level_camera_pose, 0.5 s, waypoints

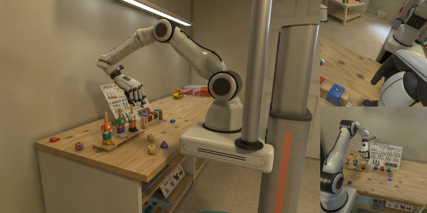R -135 247 1186, 17 97 20, 88 -6 -46, 26, tips 22 34 177, 22 100 179, 9 62 99, -14 58 90, -31 56 81. Base. Camera 415, 0 21 98, 100 0 0
R466562546517597520588494454026t500500500i500500500m500500500r500500500l500500500 B500500500

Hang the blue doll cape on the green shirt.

R472573562512597521588500453027m500500505r500499505l501500504
